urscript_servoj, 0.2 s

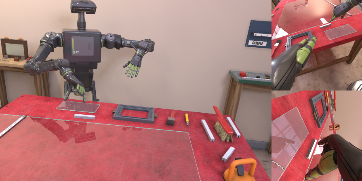R joints 60 24 -53 82 47 -58 -36, 654 -91 75, 55 -21 -81, 36 93 0, 65, tips 15 -7 124, 15 101 125, 6 43 74, -10 40 66, -21 39 59. L joints 52 82 -46 116 103 -57 18, 417 270 151, -15 -40 -90, -94 33 1, 29, tips 56 -104 74, 26 -143 97, 5 -153 102, -18 -145 98, -40 -123 86. Torso joints 349. Base. Camera 1880 -149 593, -89 30 -35, 29 95 7
servoj([1.0434, 0.4224, -0.9174, 1.4251, 0.8181, -1.0195, -0.6338]) # right
rq_move(83) # right
set_thumb([0.015, -0.007, 0.124]) # right
set_index([0.015, 0.101, 0.125]) # right
set_middle([0.006, 0.043, 0.074]) # right
set_ring([-0.010, 0.040, 0.066]) # right
set_little([-0.021, 0.039, 0.059]) # right
servoj([0.9099, 1.4336, -0.7957, 2.0277, 1.7944, -0.9961, 0.3137]) # left
rq_move(177) # left
set_thumb([0.056, -0.104, 0.074]) # left
set_index([0.026, -0.143, 0.097]) # left
set_middle([0.005, -0.153, 0.102]) # left
set_ring([-0.018, -0.145, 0.098]) # left
set_little([-0.040, -0.123, 0.086]) # left
set_torso([0.349])
set_base([0.000, 0.000, 0.0000])

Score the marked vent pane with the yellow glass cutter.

servoj([1.0091, 0.4279, -0.9238, 1.4195, 0.7955, -0.9855, -0.6299]) # right
set_thumb([0.015, -0.008, 0.125]) # right
set_little([-0.021, 0.039, 0.060]) # right
servoj([0.9102, 1.4330, -0.7956, 2.0283, 1.7936, -0.9966, 0.3150]) # left
set_thumb([0.056, -0.103, 0.075]) # left
set_middle([0.005, -0.154, 0.102]) # left
set_ring([-0.017, -0.145, 0.097]) # left
